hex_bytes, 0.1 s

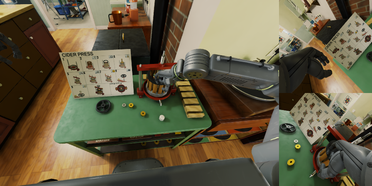R 98 361 324, -10 99 -7, -46 2 89, 20, tips 14 17 91, 14 62 92, 5 36 62, -8 34 55, -18 33 50. L -439 199 310, 0 100 0, -10 0 -99, 20, tips 12 -23 105, 20 -55 106, 5 -56 105, -8 -33 56, -18 -33 50. Base. Head -6 52. Camera 540, 0 78 62, 100 0 0

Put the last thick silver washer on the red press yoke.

8C48748B580781F7E0C0B800800800800800800800800800800800800800800800800800800800800800BF9800800800800800800800800800800800800800800800800800800800800
